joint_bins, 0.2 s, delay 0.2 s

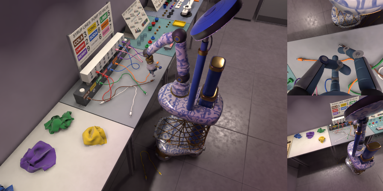R joints 10 5 4 134 -16 52 -42, 320 -78 928, -18 -19 -96, 65 71 -26, 26, tips 0 29 102, 15 8 147, -15 9 147. Torso joints 497. Base. Camera -143 1226 2169, 27 -62 -74, -92 -39 -1

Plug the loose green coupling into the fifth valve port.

125 129 129 123 131 137 140 46 128 128 128 128 128 128 128 128 128 128 128 128 128
